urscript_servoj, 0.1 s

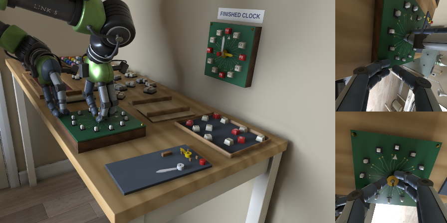R joints -12 11 64 37 -88 69, 465 -74 866, 0 -2 -100, 47 -89 2, 13, tips 0 -15 143, 12 15 145, -12 16 146. L joints -15 -10 67 105 -58 54, 377 -32 870, 23 -65 -72, 25 -68 69, 4, tips 0 11 145, 12 -10 147, -12 -10 147. Torso joints 838. Base. Camera 395 -709 1129, 35 86 -37, 93 -35 6
servoj([-0.2094, 0.1861, 1.1157, 0.6487, -1.5364, 1.1980]) # right
rq_move(229) # right
set_thumb([0.000, -0.015, 0.143]) # right
set_index([0.012, 0.015, 0.145]) # right
set_middle([-0.012, 0.016, 0.146]) # right
servoj([-0.2589, -0.1795, 1.1626, 1.8375, -1.0100, 0.9430]) # left
rq_move(248) # left
set_thumb([0.000, 0.011, 0.145]) # left
set_index([0.012, -0.010, 0.147]) # left
set_middle([-0.012, -0.010, 0.147]) # left
set_torso([0.838])
set_base([0.000, 0.000, 0.0000])

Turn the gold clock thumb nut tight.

servoj([-0.2049, 0.0570, 1.2787, 0.7127, -1.1545, 1.7041]) # right
rq_move(255) # right
set_thumb([0.000, 0.015, 0.125]) # right
set_index([0.012, -0.010, 0.133]) # right
set_middle([-0.012, -0.011, 0.132]) # right
servoj([-0.2596, -0.1674, 1.1283, 1.8556, -1.0179, 0.9140]) # left
rq_move(231) # left
set_index([0.012, -0.018, 0.149]) # left
set_middle([-0.012, -0.020, 0.149]) # left
set_base([0.000, 0.000, -0.0002])
